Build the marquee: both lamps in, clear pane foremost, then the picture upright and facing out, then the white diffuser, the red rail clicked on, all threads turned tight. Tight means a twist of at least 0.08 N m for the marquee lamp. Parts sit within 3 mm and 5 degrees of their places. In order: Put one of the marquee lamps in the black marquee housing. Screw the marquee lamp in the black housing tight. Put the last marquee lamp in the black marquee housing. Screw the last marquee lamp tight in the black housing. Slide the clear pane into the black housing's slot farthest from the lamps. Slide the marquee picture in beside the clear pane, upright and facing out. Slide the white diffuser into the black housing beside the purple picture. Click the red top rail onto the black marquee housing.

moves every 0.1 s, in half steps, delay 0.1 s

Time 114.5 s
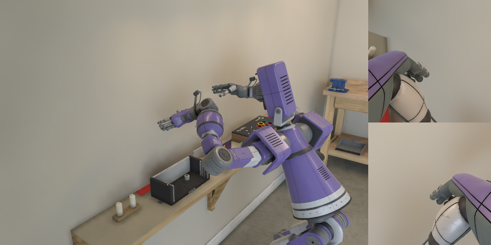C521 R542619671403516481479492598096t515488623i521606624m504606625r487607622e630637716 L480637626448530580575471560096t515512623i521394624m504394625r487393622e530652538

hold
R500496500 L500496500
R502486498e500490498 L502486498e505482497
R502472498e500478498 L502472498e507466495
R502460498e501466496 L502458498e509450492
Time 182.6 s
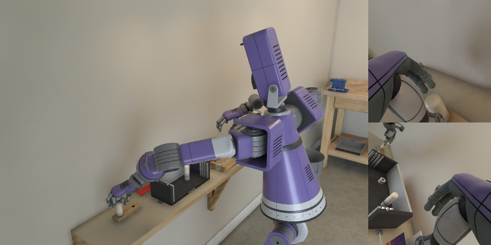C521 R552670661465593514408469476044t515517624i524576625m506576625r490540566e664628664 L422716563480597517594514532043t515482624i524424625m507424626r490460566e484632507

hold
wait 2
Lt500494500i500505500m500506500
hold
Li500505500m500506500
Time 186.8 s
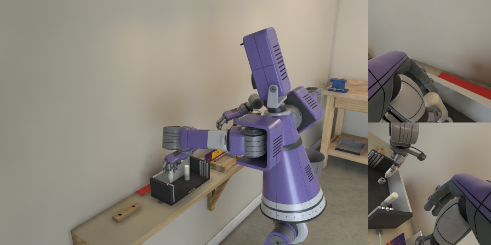C521 R552670661465593514408469476044t515517624i524576625m506576625r490540566e664628664 L478706616480597517594514532020t515473624i523437625m506438625r490458556e488633552

hold
L500500500
L500504500500500498500
L498512500499500496500
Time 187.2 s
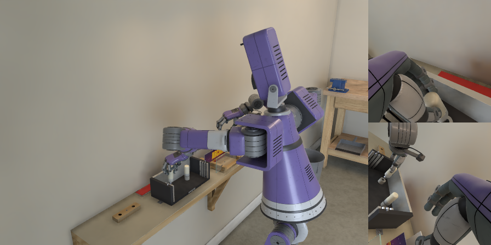C521 R552670661465593514408469476044t515517624i524576625m506576625r490540566e664628664 L478706615481597517594513532020t515473624i523437625m506438625r490458556e488633552

L496518501499500496500
L498518500t500486496r500499500
L500516500
L500514500
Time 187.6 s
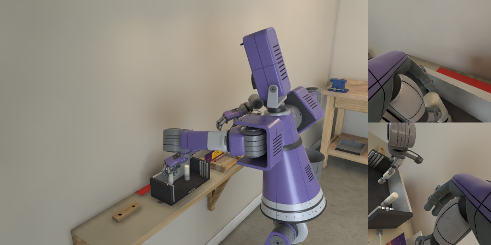C521 R552670661465593514408469476044t515517624i524576625m506576625r490540566e664628664 L478710615482597516594512532020t515473624i523437625m506438625r490457556e488635552

L500512500
hold
hold
L500502500495524503500
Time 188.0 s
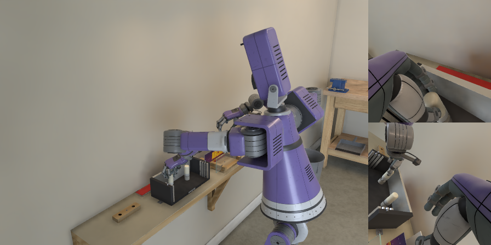C521 R552670661465593514408469476044t515517624i524576625m506576625r490540566e664628664 L478711616482597517594512532020t515473624i523437625m506438625r490457556e488636552

L500502500489552508500e488476480
L500500502484578513500t500488497i500505498
L500502502481596516500
L500502502479604518500e480490420
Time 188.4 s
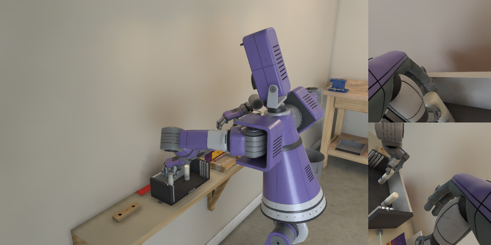C521 R552670661465593514408469476044t515517624i524576625m506576625r490540566e664628664 L478711616482597515595521478020t515472624i524437625m506437625r490457556e485630544

L500502500480606520500t500489498i499505499e483504405
L500500500480606520500
L500500500479608518500e493462446
L500500502481606518500e497448476
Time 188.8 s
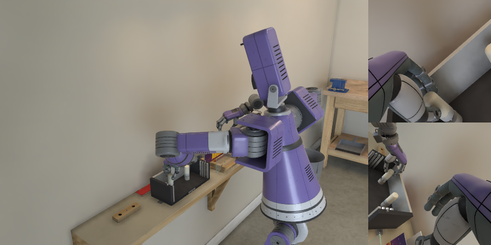C521 R552670661465593514408469476044t515517624i524576625m506576625r490540566e664628664 L478712616480597514547522414020t515472624i524437625m506437626r490457556e482627529

L500500502481604518500
L500500500481606518500
L500500500479606516500
L498498502479606516500
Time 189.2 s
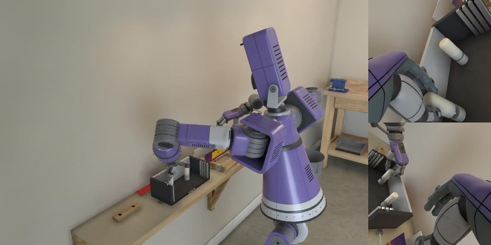C521 R552670661465593514408469476044t515517624i524576625m506576625r490540566e664628664 L479712616479596516469509405020t515473624i524438625m506437625r490457556e483616533

L500498502479606516500e509500553
L500498502479604516500e504532540
L500498500477604519500i499503499m500505498e507548544
L500498500477602519500e513554553
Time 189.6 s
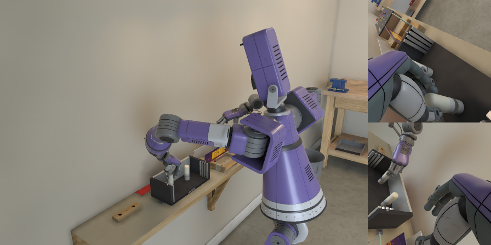C521 R552670661465593514408469476044t515517624i524576625m506576625r490540566e664628664 L479712616480596517411489456020t516474625i524438625m506439625r490457556e485620543

L498500500477602519500
L498502500480586514500
L498500502484570511500
L498502502491540508500
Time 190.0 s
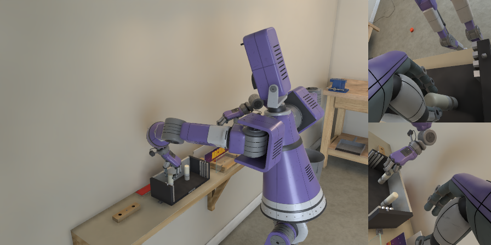C521 R552670661465593514408469476044t515517624i524576625m506576625r490540566e664628664 L478712615481597517405478522021t516473625i524437625m506438625r490457556e490626557

L500502502497514505500t497488497
hold
L498500502
Lt498491497i500503499m500505498
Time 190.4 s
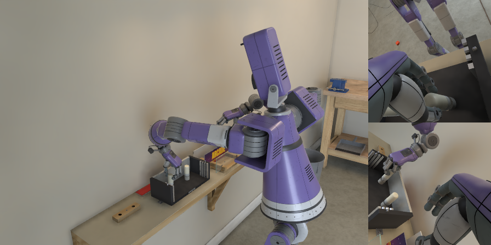C521 R552670661465593514408469476044t515517624i524576625m506576625r490540566e664628664 L478712615481597516407477528021t515473625i524437625m506437625r490457556e490626559

L498500502500500502500t500497500i500501500m500502500
L498500502500502502500t500501500i500499500m500499500
Lt500501500i500499500m500499500
L500500502t500502500i500498500m500498500
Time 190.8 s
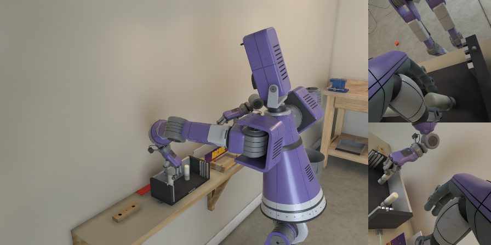C521 R552670661465593514408469476044t515517624i524576625m506576625r490540566e664628664 L478711615480597516407476529024t516475625i524435625m506436625r490457556e491626559

L500486502504486497500t500503500i500498500m500498500
L500474500507468495500t500505500i499494500m500493500r500501502
L500478500512440489500t500503500i499494500r500501505
L500492500517416484500i500496500r500503506
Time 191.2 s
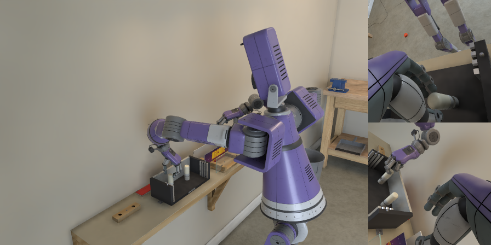C521 R552670661465593514408469476044t515517624i524576625m506576625r490540566e664628664 L478708616480597517402479504034t516479625i523430625m506430625r490458558e488623552

L500500498519406484500t500499500m501499500r500502506
L500500498521402484500r500501505
L502500500521404482500
L502500500521404482500r500500502
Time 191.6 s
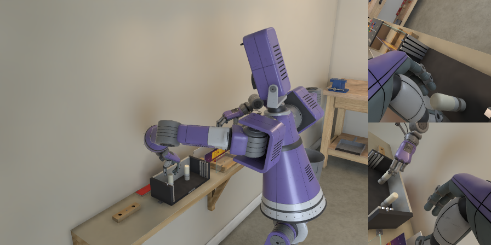C521 R552670661465593514408469476044t515517624i524576625m506576625r490540566e664628664 L478708616480597516423494437034t516478625i524428625m506429625r490460565e483621535

L502500500521402484500
L502500502521408484500r500500501
L500500502518422486500e506462511
L498500500514434489500
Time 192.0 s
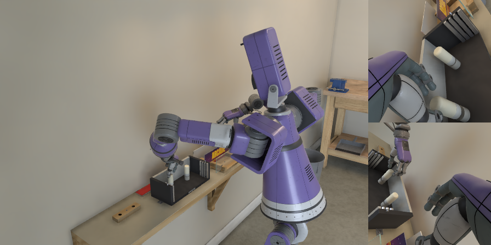C521 R552670661465593514408469476044t515517624i524576625m506576625r490540566e664628664 L479707616481597517480513403034t516478625i524428625m507429625r490460566e484612532

L497502496511442492500e497504496
L498500498514434489500e493532483
L500502500518418486500e490568471
L498498500519408484500e493592475
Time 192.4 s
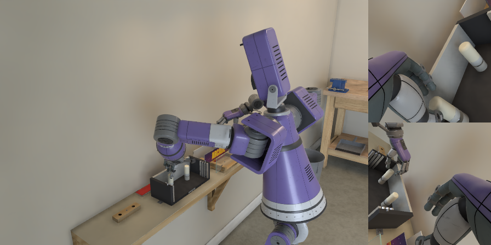C521 R552670661465593514408469476044t515517624i524576625m506576625r490540566e664628664 L479708616480597517533523409034t516478625i524428625m507429625r490460566e483619529

L498502498519404484500
L498504498519402484500
L498498502520402486500e510548559
L500498502519404484500
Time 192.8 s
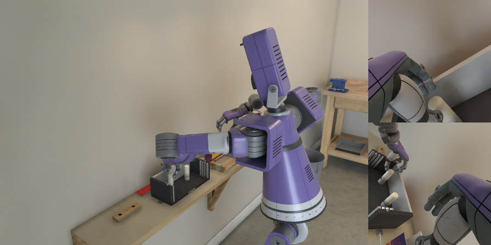C521 R552670661465593514408469476044t515517624i524576625m506576625r490540566e664628664 L478708615481597516587524458034t516478625i524428625m507429625r490460566e483633534

L500498502520402486500e520542569
L498500502520402486500e524532571
L499500504520404486500e525528566
L501510504516418487500
